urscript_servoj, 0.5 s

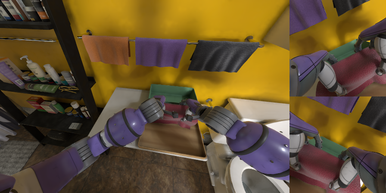R joints 58 50 -49 122 20 -62 65, 519 -140 101, 20 21 -96, 98 1 21, 72, tips 15 5 124, 23 92 125, 6 92 125, -10 42 57. L joints 57 14 -49 112 -1 -80 57, 523 -31 100, 20 -21 -96, -98 0 -21, 75, tips 15 0 124, 24 -89 125, 6 -90 126, -10 -43 57. Torso joints 410. Base. Head 9 45. Camera 174 13 533, 70 11 -70, 16 -99 0
servoj([1.0209, 0.8805, -0.8587, 2.1280, 0.3442, -1.0872, 1.1281]) # right
rq_move(65) # right
set_thumb([0.015, 0.005, 0.124]) # right
set_index([0.023, 0.092, 0.125]) # right
set_middle([0.006, 0.092, 0.125]) # right
set_ring([-0.010, 0.042, 0.057]) # right
servoj([0.9892, 0.2487, -0.8572, 1.9518, -0.0090, -1.4027, 1.0031]) # left
rq_move(56) # left
set_thumb([0.015, 0.000, 0.124]) # left
set_index([0.024, -0.089, 0.125]) # left
set_middle([0.006, -0.090, 0.126]) # left
set_ring([-0.010, -0.043, 0.057]) # left
set_torso([0.410])
set_base([0.000, 0.000, 0.0000])
set_head([0.1607, 0.7790])

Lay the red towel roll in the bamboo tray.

servoj([0.9492, 0.9046, -0.8650, 2.1707, 0.3091, -1.0862, 1.1624]) # right
rq_move(104) # right
set_thumb([0.015, 0.015, 0.124]) # right
set_index([0.023, 0.087, 0.125]) # right
set_middle([0.006, 0.088, 0.125]) # right
set_ring([-0.010, 0.041, 0.058]) # right
servoj([0.9204, 0.2642, -0.8744, 1.9954, -0.0355, -1.4099, 1.0247]) # left
rq_move(96) # left
set_thumb([0.015, -0.010, 0.125]) # left
set_index([0.023, -0.085, 0.125]) # left
set_middle([0.006, -0.086, 0.125]) # left
set_ring([-0.010, -0.042, 0.058]) # left
set_head([0.1631, 0.7789])
